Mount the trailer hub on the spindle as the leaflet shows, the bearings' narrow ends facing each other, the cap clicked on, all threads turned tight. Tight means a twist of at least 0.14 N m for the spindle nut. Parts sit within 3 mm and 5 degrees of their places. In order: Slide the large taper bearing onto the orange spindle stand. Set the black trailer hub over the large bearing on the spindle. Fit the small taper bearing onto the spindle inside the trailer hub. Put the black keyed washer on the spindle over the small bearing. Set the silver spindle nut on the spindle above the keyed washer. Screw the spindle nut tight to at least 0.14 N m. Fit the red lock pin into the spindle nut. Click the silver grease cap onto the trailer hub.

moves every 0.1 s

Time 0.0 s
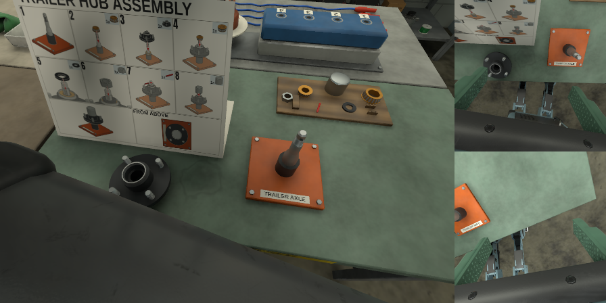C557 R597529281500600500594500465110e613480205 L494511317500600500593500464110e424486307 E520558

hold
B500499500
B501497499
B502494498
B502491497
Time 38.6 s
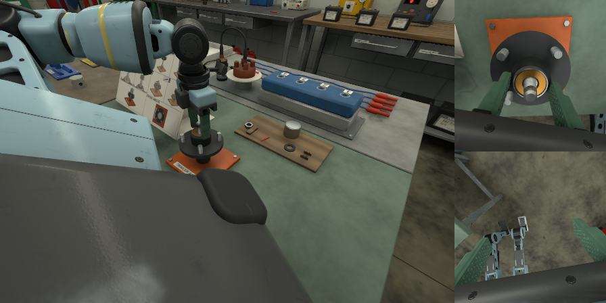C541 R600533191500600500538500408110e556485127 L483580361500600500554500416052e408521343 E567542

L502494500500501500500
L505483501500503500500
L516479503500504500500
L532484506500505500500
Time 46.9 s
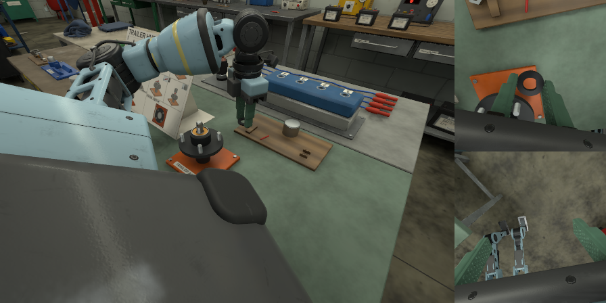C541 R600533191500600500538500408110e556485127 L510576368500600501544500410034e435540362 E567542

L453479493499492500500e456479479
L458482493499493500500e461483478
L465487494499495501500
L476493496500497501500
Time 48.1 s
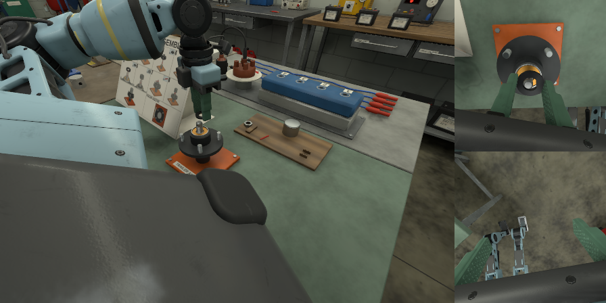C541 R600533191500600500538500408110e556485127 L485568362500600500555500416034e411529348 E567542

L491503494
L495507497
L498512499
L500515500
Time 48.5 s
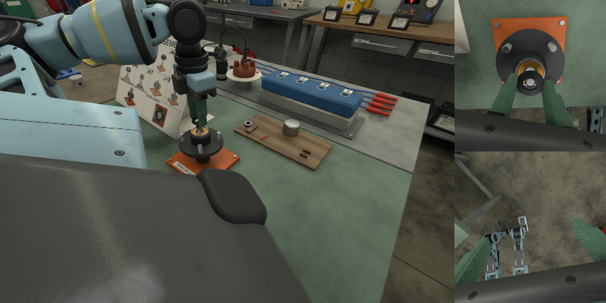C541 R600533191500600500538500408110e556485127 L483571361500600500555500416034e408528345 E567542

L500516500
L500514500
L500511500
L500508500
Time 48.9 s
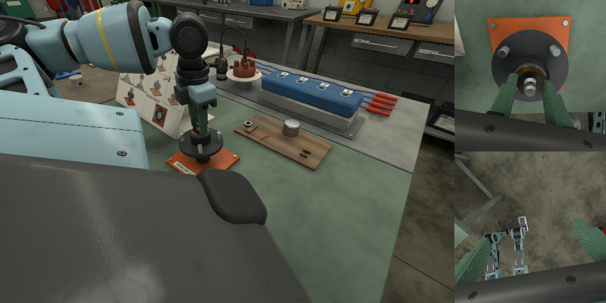C541 R600533191500600500538500408110e556485127 L483578361500600500555500416034e408527344 E567542

L500506500
hold
hold
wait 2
L500501500500500500513
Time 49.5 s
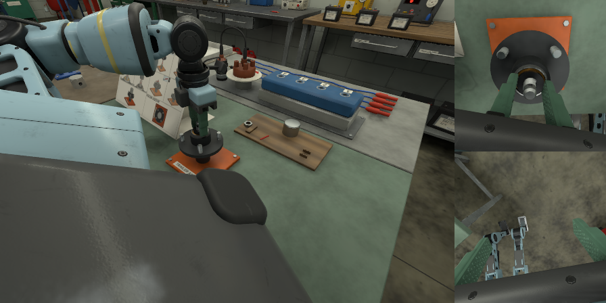C541 R600533191500600500538500408110e556485128 L483579361500600500555500416034e408527344 E567542

hold
L500501500
hold
L503495504500494500500e505505505
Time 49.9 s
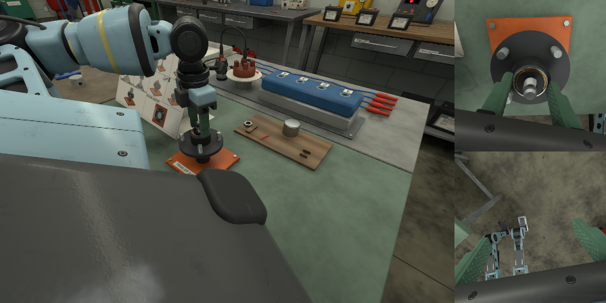C541 R600533191500600500538500408110e556485127 L483579361500600500555500416047e408527344 E567542

L509487510500485500500
L519487520500475500500
L528496532500467501500
L534506539500463500497
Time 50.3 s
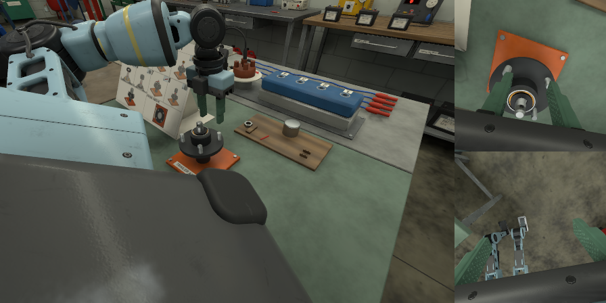C541 R600533191500600500538500408110e556485128 L493576372500600500584500446047e417530352 E567542

L536512540500462500500
L536514539501462500500
L535516539501461500500
L535519539501461500500
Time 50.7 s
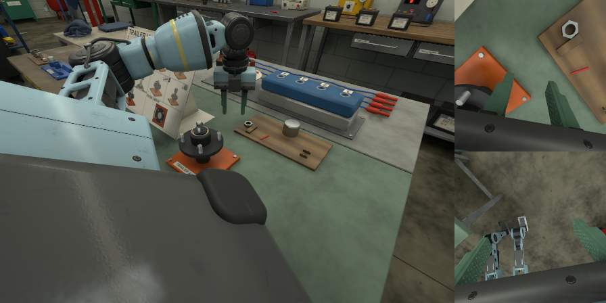C541 R600533191500600500538500408110e556485127 L508582389500600499600500502044e435540362 E567542

L534522538501461500500
L529525533502464500500
L522525526502470500500e528513504
L514521517501477500500
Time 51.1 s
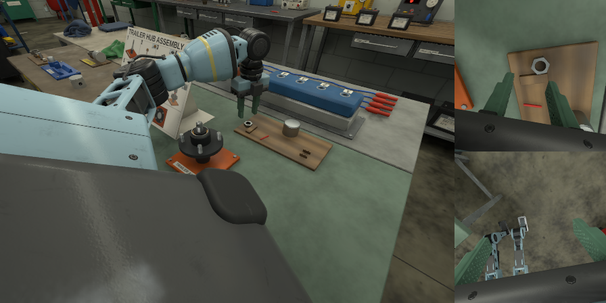C541 R600533191500600500538500408110e556485127 L519592401500600499589501546044e452549365 E567542

L508515508501485500500
L502511503501492500500
hold
hold
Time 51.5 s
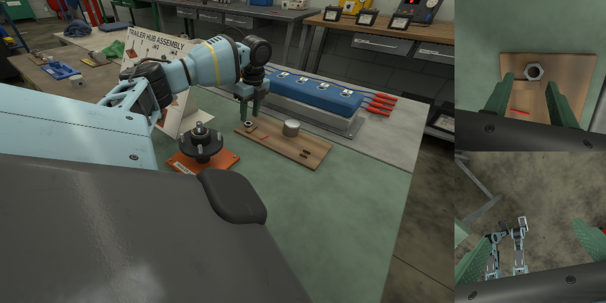C541 R600533191500600500538500408110e556485127 L521596403500600500581500559044e454551366 E567542

hold
L500506503
L500513506
L500516505
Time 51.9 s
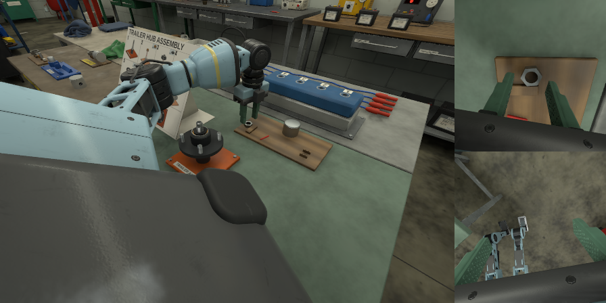C541 R600533191500600500538500408110e556485128 L521599404500600500581500559044e455552366 E567542

L500514502
L500510500
L500507499
hold
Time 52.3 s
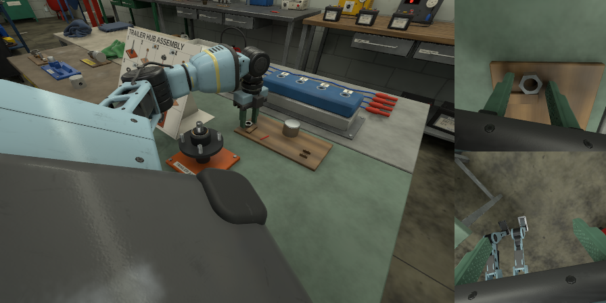C541 R600533191500600500538500408110e556485127 L521604404500600500581500559044e455553365 E567542

hold
L500500501500500500460
L500500500500500500460
L501500500500500500460
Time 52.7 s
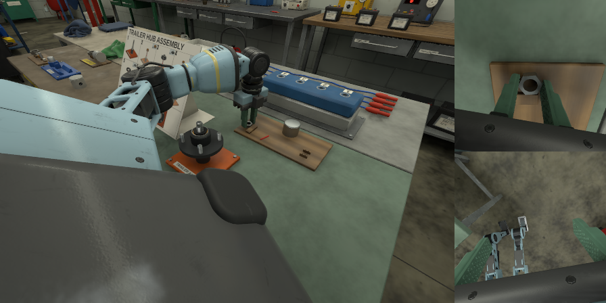C541 R600533191500600500538500408110e556485127 L521604405500600500581500559026e455553365 E567542

hold
hold
hold
L497488497
L493476493
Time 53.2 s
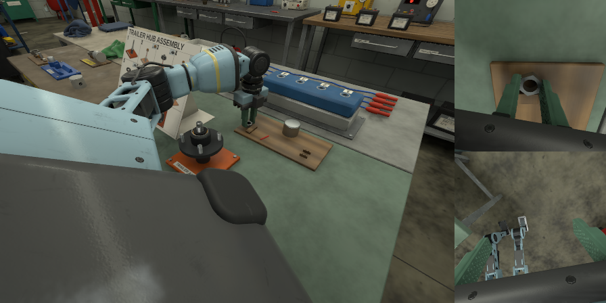C541 R600533191500600500538500408110e556485127 L521602404500600500581500559026e454552365 E567542

L485468486
L477467479
L472468474
L470471471
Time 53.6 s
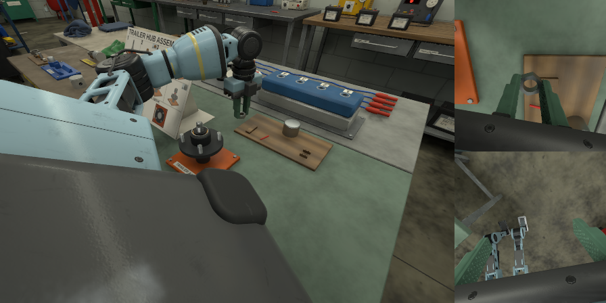C541 R600533191500600500538500408110e556485127 L512588396500600501581500559026e442545364 E567542

L469473470
L469475469
L468476468e463479482
L467477469e464483480
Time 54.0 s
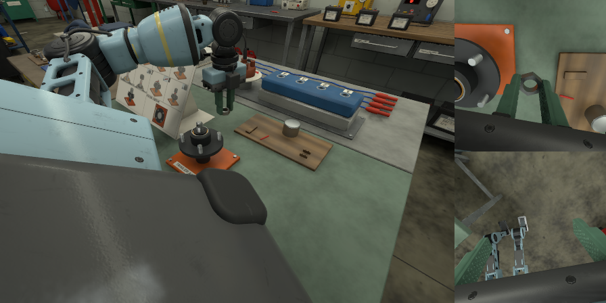C541 R600533191500600500538500408110e556485127 L498577383500600501581500559026e426534358 E567542

L467478469
L468479469
L473482473
L479487479
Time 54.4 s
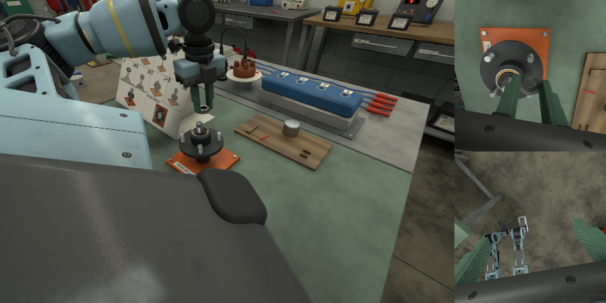C541 R600533191500600500538500408110e556485128 L484568370500600501581500559026e412528348 E567542

L486494486
L491499492
hold
L499500499
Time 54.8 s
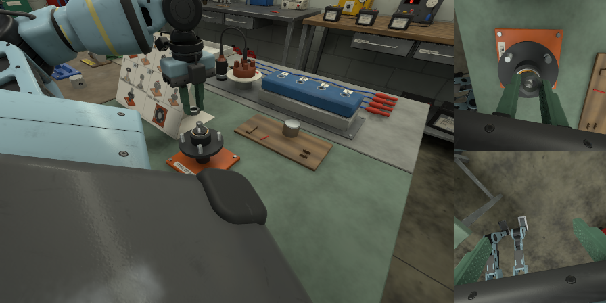C541 R600533191500600500538500408110e556485127 L480567366500600500581500559026e408526344 E567542

hold
hold
L504502495
L508503490500500499500
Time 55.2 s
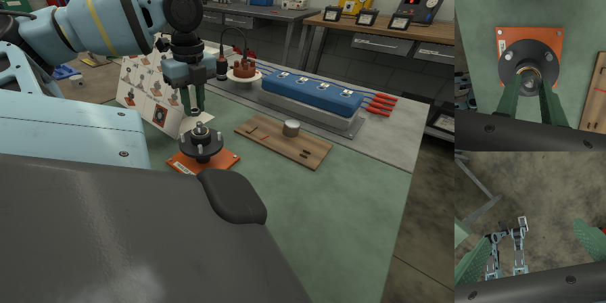C541 R600533191500600500538500408110e556485127 L481567364500600500581500559026e408526344 E567542

L508503490
L506504492
L503508496
L501511499
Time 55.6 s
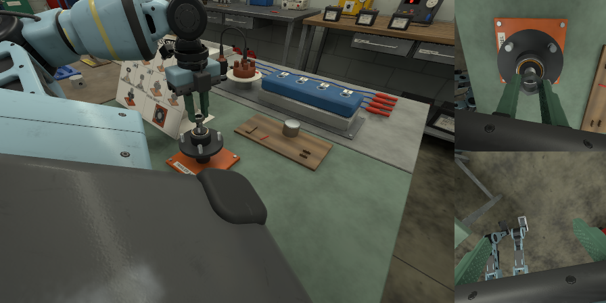C541 R600533191500600500538500408110e556485127 L483570361500600500581500559026e408526345 E567542

L500513500
L500514500e499504500
L500511500e499503500
L500507500
